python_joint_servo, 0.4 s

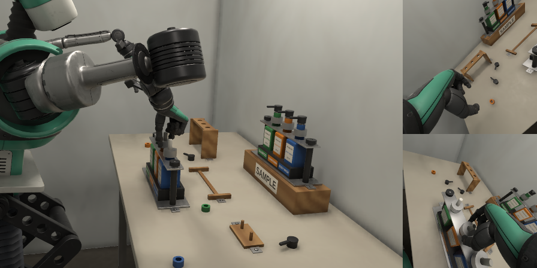R joints 122 42 -115 127 66 -48 70, 432 -11 947, -5 10 -99, 88 47 0, 19, tips 15 23 124, 16 70 125, 7 45 63, -10 42 56, -22 41 51. L joints 123 83 -104 101 100 -64 -7, 515 378 1034, 0 0 -100, -91 42 0, 29, tips 16 -17 125, 15 -77 126, 6 -44 74, -10 -40 66, -21 -39 60. Torso joints 230. Base. Camera -45 -1045 1293, 48 83 -27, 87 -49 6
right.servo_j([2.123, 0.738, -2.007, 2.210, 1.153, -0.844, 1.223])
right.gripper.move(0.019)
right.move_thumb(0.015, 0.023, 0.124)
right.move_index(0.016, 0.070, 0.125)
right.move_middle(0.007, 0.045, 0.063)
right.move_ring(-0.010, 0.042, 0.056)
right.move_little(-0.022, 0.041, 0.051)
left.servo_j([2.149, 1.447, -1.812, 1.761, 1.740, -1.113, -0.128])
left.gripper.move(0.029)
left.move_thumb(0.016, -0.017, 0.125)
left.move_index(0.015, -0.077, 0.126)
left.move_middle(0.006, -0.044, 0.074)
left.move_ring(-0.010, -0.040, 0.066)
left.move_little(-0.021, -0.039, 0.060)
torso.move(0.230)
base.move(0.000, 0.000, 0.000)

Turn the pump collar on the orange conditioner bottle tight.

right.servo_j([2.096, 0.458, -1.926, 2.175, 1.121, -1.441, 2.160])
right.gripper.move(0.004)
right.move_thumb(0.017, 0.037, 0.121)
right.move_index(0.017, 0.055, 0.121)
right.move_ring(-0.011, 0.043, 0.056)
right.move_little(-0.021, 0.041, 0.051)
left.servo_j([2.149, 1.446, -1.812, 1.759, 1.740, -1.113, -0.129])
left.move_thumb(0.015, -0.016, 0.124)
left.move_ring(-0.010, -0.040, 0.065)
left.move_little(-0.021, -0.039, 0.059)
